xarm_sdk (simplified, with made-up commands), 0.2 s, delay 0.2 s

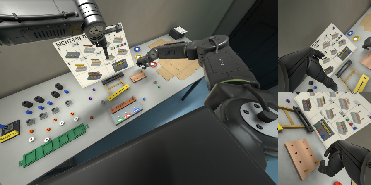R 622 -272 861, 0 1 -100, 86 52 1, 6, tips 15 26 91, 15 53 92, 5 37 62, -9 34 56, -18 34 49. L 567 -47 1120, 0 0 -100, -100 0 0, 81, tips 13 10 103, 18 -89 104, 3 -90 105, -11 -90 102, -24 -88 86. Base. Camera 117 -29 1434, 47 -21 -86, -40 -92 0
right.set_servo_cartesian([621.7, -271.8, 860.7, 179.5, -0.2, 121.1])
right.set_gripper_position(63)
right.move_thumb(14.7, 26.2, 90.9)
right.move_index(14.7, 52.9, 91.6)
right.move_middle(4.8, 36.7, 62.0)
right.move_ring(-8.5, 33.7, 55.5)
right.move_little(-18.3, 33.6, 49.2)
left.set_servo_cartesian([566.7, -47.0, 1120.5, 179.9, 0.1, -89.9])
left.set_gripper_position(850)
left.move_thumb(12.7, 10.3, 103.3)
left.move_index(17.7, -89.1, 104.2)
left.move_middle(3.3, -89.6, 105.2)
left.move_ring(-10.5, -90.1, 102.1)
left.move_little(-23.7, -87.9, 85.7)
base.move(0.0, 0.0, 0.0)

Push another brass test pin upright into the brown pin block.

right.set_servo_cartesian([620.5, -270.7, 859.0, 179.5, -0.1, 121.1])
right.set_gripper_position(67)
right.move_thumb(14.6, 26.1, 90.9)
right.move_index(14.6, 52.8, 92.2)
right.move_middle(4.7, 36.8, 62.2)
right.move_ring(-8.6, 33.7, 54.9)
right.move_little(-18.2, 33.6, 49.1)
left.set_servo_cartesian([566.8, -46.7, 1120.4, 179.9, 0.1, -89.9])
